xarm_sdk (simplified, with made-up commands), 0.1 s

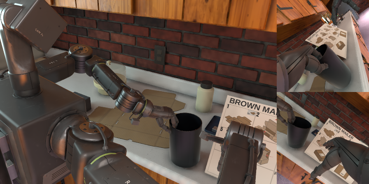R 401 -401 1100, 10 19 -98, 98 17 14, 81, tips 13 -10 103, 18 89 104, 3 90 105, -11 90 102, -24 88 86. L 455 -182 1056, 28 -29 -92, -62 67 -40, 0, tips 14 -33 104, 17 -43 105, 4 -43 104, -10 -43 101, -23 -51 91. Base. Camera -173 -572 1589, 67 59 -46, 66 -75 0
right.set_servo_cartesian([401.1, -401.3, 1100.2, 171.9, -9.8, 101.2])
right.set_gripper_position(850)
right.move_thumb(12.5, -10.4, 103.3)
right.move_index(17.7, 89.0, 104.3)
right.move_middle(3.3, 89.6, 105.3)
right.move_ring(-10.5, 89.9, 102.2)
right.move_little(-23.7, 87.8, 85.8)
left.set_servo_cartesian([454.8, -181.7, 1055.6, -156.3, 0.2, -137.1])
left.set_gripper_position(0)
left.move_thumb(14.1, -33.2, 103.5)
left.move_index(17.2, -43.2, 104.8)
left.move_middle(4.2, -42.9, 103.8)
left.move_ring(-10.3, -43.1, 101.1)
left.move_little(-22.8, -50.6, 91.2)
base.move(0.0, 0.0, 0.0)

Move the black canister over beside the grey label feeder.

right.set_servo_cartesian([401.0, -401.1, 1100.4, 172.0, -9.7, 101.2])
left.set_servo_cartesian([455.3, -180.2, 1059.2, -156.2, 0.2, -136.9])
left.move_thumb(15.2, -66.1, 82.6)
left.move_index(15.6, -22.6, 93.3)
left.move_middle(3.6, -35.8, 99.8)
left.move_ring(-9.6, -40.9, 100.7)
left.move_little(-23.0, -49.5, 90.9)
